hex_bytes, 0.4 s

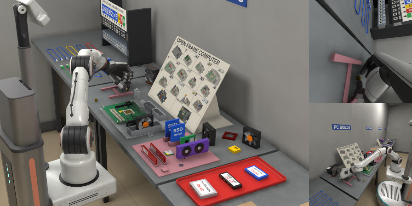R -147 1078 2504, 64 74 -22, 28 5 96, 12, tips 24 43 154, 25 91 157, 9 62 105, -14 57 94, -30 55 85. Base. Camera 1888, 0 42 91, 100 0 0

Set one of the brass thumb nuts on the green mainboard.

8127FC81A800800800E97800800800800800800800800800800800800800800800800800800
